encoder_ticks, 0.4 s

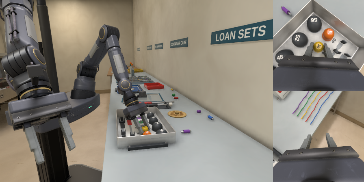R joints -10 26 -47 101 35 14 139, 533 -468 172, 57 -23 -79, -38 -93 0, 51. L joints -31 61 -12 96 60 -9 116, 571 -44 21, 54 -23 -81, -41 -91 -1, 35. Torso joints 526. Base. Camera 807 -670 366, -39 89 -24, 92 39 -3
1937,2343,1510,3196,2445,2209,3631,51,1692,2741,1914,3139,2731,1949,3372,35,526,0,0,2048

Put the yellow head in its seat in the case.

1937,2343,1510,3196,2445,2209,3631,51,1688,2741,1910,3139,2735,1952,3371,50,526,0,0,2048
